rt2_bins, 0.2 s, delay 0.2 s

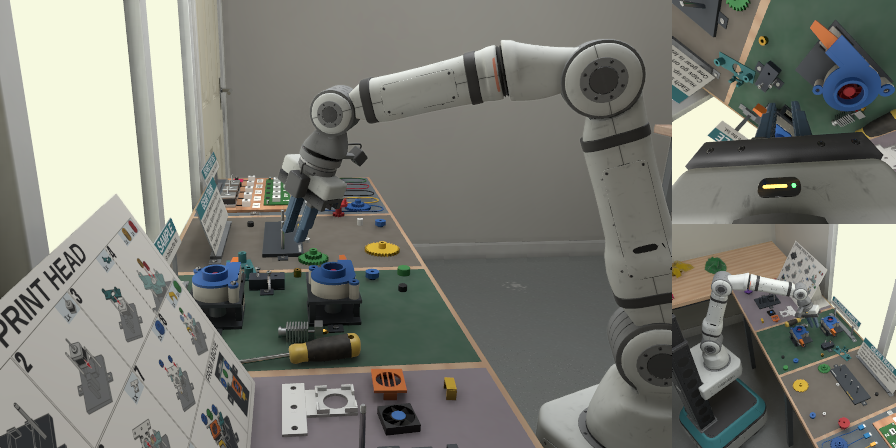R 465 -406 934, 21 -27 -94, -32 89 -33, 21. Camera 813 446 1244, -43 -85 -31, -90 44 1

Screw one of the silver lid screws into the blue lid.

0 138 110 126 133 150 198 206
